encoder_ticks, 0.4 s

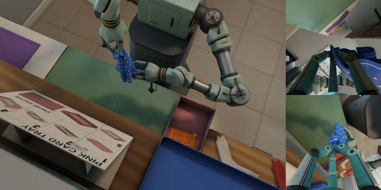R joints 134 18 -94 78 -98 131 71, 441 -60 403, 2 5 -100, -59 81 3, 0, tips 0 -8 147, 7 5 147, -6 1 147. L joints 67 47 -75 135 66 -26 -76, 391 -36 179, 18 -96 -22, 98 15 16, 0, tips 0 6 148, 3 -7 148, -7 -5 148. Torso joints 249. Base. Camera 877 241 1191, -36 -15 -92, -44 90 3
3570,2247,982,2931,929,3542,2855,0,0,-8,147,7,5,147,-6,1,147,2808,2577,1190,3588,2804,1750,1186,0,0,6,148,3,-7,148,-7,-5,148,249,0,0,2048

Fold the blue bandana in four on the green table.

3537,2328,1034,3013,937,3477,2878,34,0,19,129,-24,-14,120,25,-14,119,2989,2628,1099,3604,2960,1678,1051,42,0,-24,128,-29,16,117,25,15,119,249,0,0,2048
